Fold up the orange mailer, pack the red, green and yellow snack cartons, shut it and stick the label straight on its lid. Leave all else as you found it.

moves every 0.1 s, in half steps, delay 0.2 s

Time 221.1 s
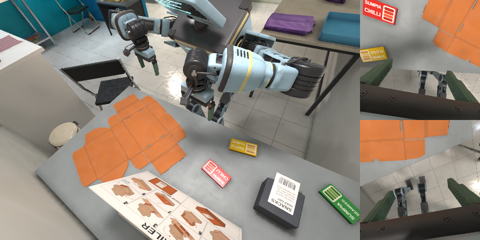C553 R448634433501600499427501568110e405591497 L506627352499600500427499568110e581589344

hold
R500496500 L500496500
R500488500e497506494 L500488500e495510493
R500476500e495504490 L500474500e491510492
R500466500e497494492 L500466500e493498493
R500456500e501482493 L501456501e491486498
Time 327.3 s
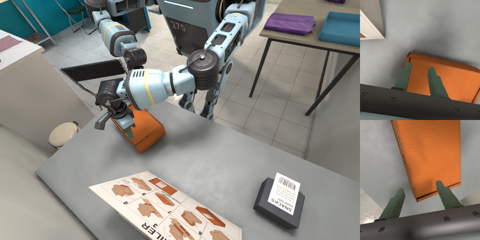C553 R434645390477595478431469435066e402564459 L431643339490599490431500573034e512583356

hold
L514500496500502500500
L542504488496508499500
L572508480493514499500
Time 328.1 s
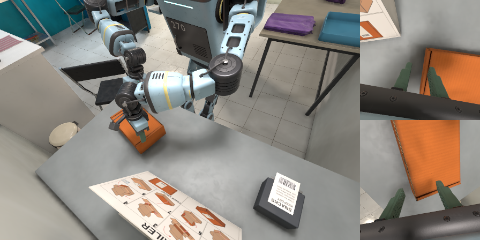C553 R434645390478595478431469435066e402564459 L447644334490598486441506580034e527583348

L604508471490522497500e602490485
L605508469491522495500e603492491
L604504471491522495500e600490497
L605502469490524497500e604488505
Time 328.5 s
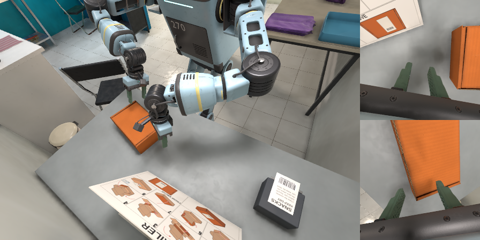C553 R434645390478595478431469435066e402564459 L468646328490597480453513587034e550581343

L603498470490524497500
L604500471488524495500
L604498471488524495500
L605494469488526495500
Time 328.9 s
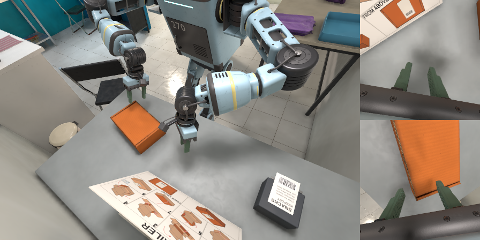C553 R434645390477595478431469435066e402564459 L490646322488596474469521593034e572579344

L603492470488526495500
L605494469488526495500
L603494470488526495500
L604492468488526495500
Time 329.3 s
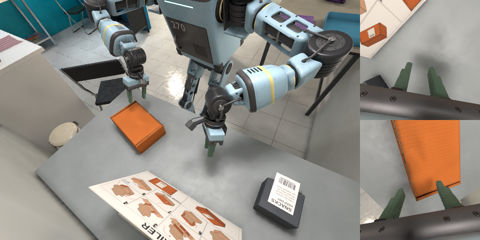C553 R434645390478595478431469435066e402564459 L515645314485593467490532594034e594576351

L601494471488526495500
L604496471487526497500
L603496470487526497500
L604498471488526495500e554488557
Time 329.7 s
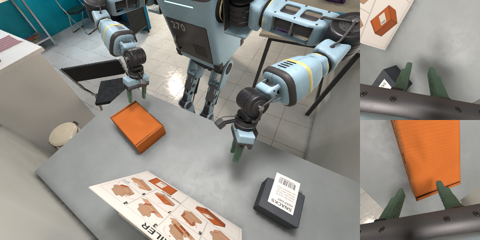C553 R434645390478595478431469435066e402564459 L538644308481591462510540591034e611571362

L603500472488526495500e544488553
R500500500 L601504471487528497500e538486551
L606508472487528494500
L599504474487526497500
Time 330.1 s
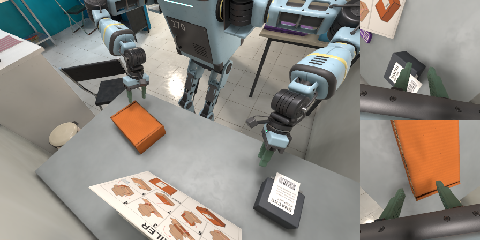C553 R434645390477595478431469435066e402563459 L560643302476587457528548583034e623568375

L585502478490524497500
L563506485491518495500
L528502492
hold
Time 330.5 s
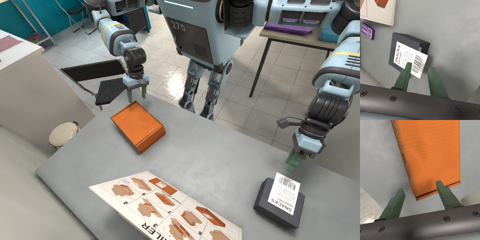C553 R434645390478595478431469435066e402564459 L580645296471584455544554572034e628565383

hold
L497514492500502500500
L494528482
L492538475
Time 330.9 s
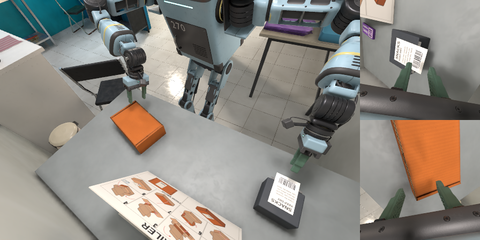C553 R433645390478595478431469435066e402564459 L582645296470584454546555570034e629565384

L491540474
L491538474500502500500
L494532479
L496518489
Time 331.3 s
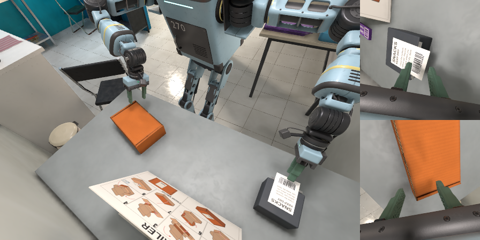C553 R434645390478595478431469435066e402564459 L580652291470584454546555570034e625567377

hold
L500500500
hold
R500500500500502500460 L500500500500500500466
R500500500500502500460 L498496496
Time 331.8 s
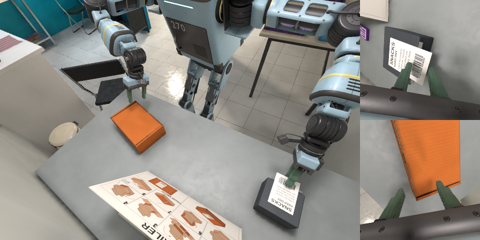C553 R434645390478595478431469435066e402564459 L579656288469584455547555569034e622569373

R500500500500500500460 L497492495
R500500500500498500460 L494486492
R500502500500500500471 L492486491
L497482497
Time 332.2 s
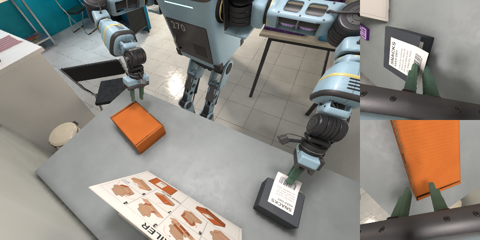C553 R434645390477595478431469435029e402564459 L579655288469584455546555570009e622569374

L499460502
L499436502
L500432503e516498522
L496432502
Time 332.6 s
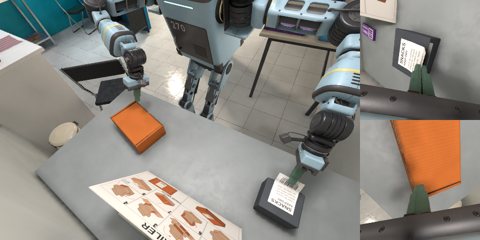C553 R434646390477595479431469435000e402564459 L578648286469583454546555569000e623568375

L489436504
L463448518500502500500
L436462535500504500500
L416478546499504502500
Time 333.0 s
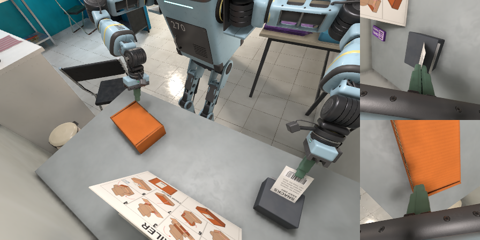C553 R434645390477595478431469435000e402564459 L578635287469584454547555569000e626567379

L406490551499504502500
L402498553499506502500e492506488
L402500553499506502500e489510482
L403498554499504502500e481510473
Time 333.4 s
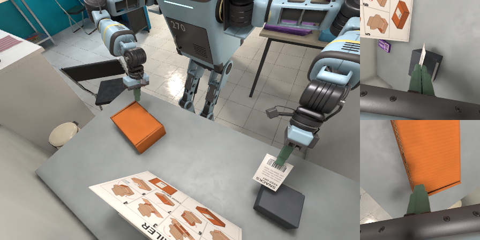C553 R434645390477595478431469435000e402564459 L564628294468583455548556568000e626565379

R498496499500500500500 L403496554500504503500
L403500554500506503500
L405502555
L405500555499504502500
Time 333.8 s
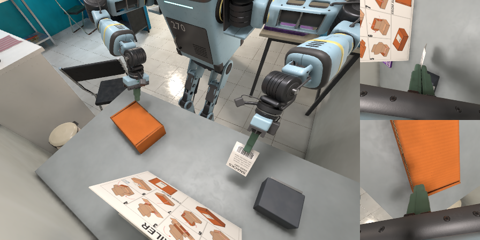C553 R434645390477595478431469435000e402564459 L542627306466582455550557566000e622567374

L405500555499504502500
L405500555499506502500
L405500555499506502500
L406500554499504502500e425514446
